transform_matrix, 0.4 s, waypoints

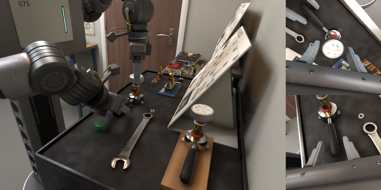R 500 -11 23, -6 74 -67, 100 8 0, 46. L 491 91 102, 0 -1 -100, -62 79 0, 66. Camera 845 -392 337, -49 74 -46, 82 57 4
right matrix: -0.048 0.997 -0.060 0.500 0.669 0.077 0.739 -0.011 0.742 -0.005 -0.671 0.023; gripper: 0.046
left matrix: -0.786 -0.618 -0.001 0.491 -0.618 0.786 -0.006 0.091 0.004 -0.004 -1.000 0.102; gripper: 0.066

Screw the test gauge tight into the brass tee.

right matrix: -0.050 0.997 -0.064 0.490 0.668 0.081 0.740 -0.035 0.742 -0.006 -0.670 0.070
left matrix: -0.787 -0.613 0.066 0.484 -0.617 0.779 -0.113 0.103 0.018 -0.129 -0.991 0.146
